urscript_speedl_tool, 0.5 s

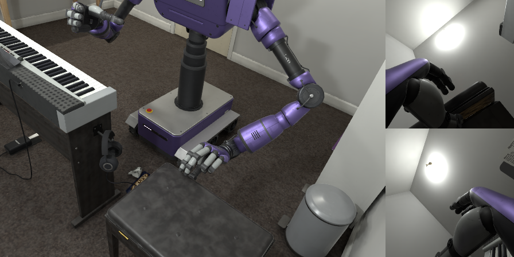R -342 529 1372, 71 -17 -69, -70 -35 -63, 168, tips 26 -18 216, 37 182 218, 7 183 219, -22 184 213, -49 181 180. L 104 1018 934, -60 33 -73, 21 94 25, 79, tips 26 -28 218, 41 -134 219, 11 -134 219, -17 -71 116, -37 -68 104. Camera 1525, 8 63 78, 99 -12 0

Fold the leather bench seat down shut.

speedl(in_tool([0.000, 0.000, 0.000, 0.00, 0.00, 0.00]), a=5) # right
rq_move(0) # right
set_thumb([0.000, 0.000, 0.000]) # right
set_index([0.000, 0.000, 0.000]) # right
set_middle([0.000, 0.000, 0.000]) # right
set_ring([0.000, 0.000, 0.000]) # right
set_little([0.000, 0.000, 0.000]) # right
speedl(in_tool([0.000, 0.039, 0.009, 0.01, 0.00, 0.00]), a=5) # left
rq_move(163) # left
set_thumb([0.000, -0.002, -0.002]) # left
set_index([0.000, 0.000, 0.000]) # left
set_middle([0.000, 0.000, 0.000]) # left
set_ring([0.000, 0.000, 0.000]) # left
set_little([0.000, 0.000, 0.000]) # left
